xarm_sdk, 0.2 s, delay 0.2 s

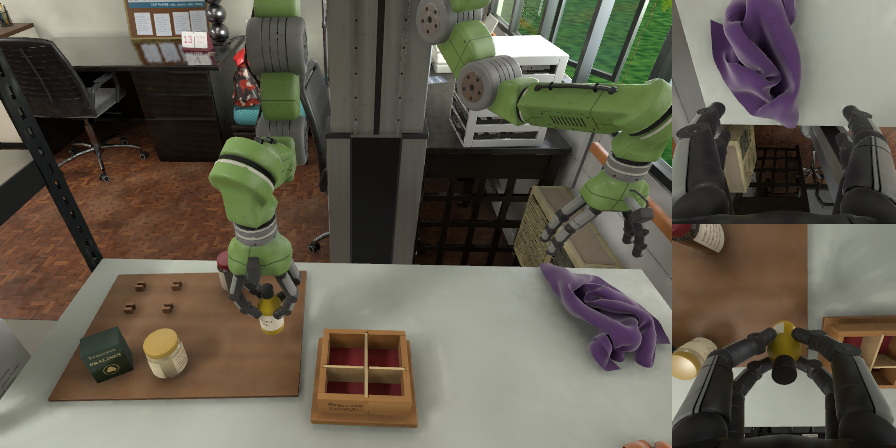R 513 -186 116, -1 -1 -100, -1 100 -1, 15, tips 19 -15 146, 18 16 146, -18 17 146, -18 -17 146. L 364 385 135, 0 0 -100, 0 -100 0, 126, tips 18 74 147, 18 -74 147, -18 -74 147, -18 74 147. Base. Camera 977 -35 645, -79 -6 -61, -6 100 -2
right.set_servo_cartesian([513.2, -185.6, 115.8, -179.6, -0.4, -179.6])
right.set_gripper_position(103)
right.move_thumb(18.9, -15.0, 145.9)
right.move_index(18.4, 16.3, 145.8)
right.move_middle(-18.4, 17.1, 146.0)
right.move_ring(-18.4, -16.8, 146.0)
left.set_servo_cartesian([364.3, 385.0, 134.9, 180.0, 0.1, 0.0])
left.set_gripper_position(850)
left.move_thumb(18.4, 74.0, 146.6)
left.move_index(18.4, -74.1, 146.5)
left.move_middle(-18.4, -74.1, 146.5)
left.move_ring(-18.4, 74.1, 146.5)
base.move(0.0, 0.0, 0.0)

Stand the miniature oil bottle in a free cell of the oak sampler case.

right.set_servo_cartesian([556.3, -99.6, 134.6, -180.0, -0.3, -179.6])
right.set_gripper_position(2)
right.move_thumb(18.0, 0.5, 138.9)
right.move_index(18.4, -6.6, 135.9)
right.move_middle(-18.4, -7.0, 134.9)
right.move_ring(-18.4, 6.8, 135.1)
left.set_servo_cartesian([364.1, 384.7, 135.1, 179.9, 0.1, 0.0])
base.move(0.0, -0.2, 0.0)
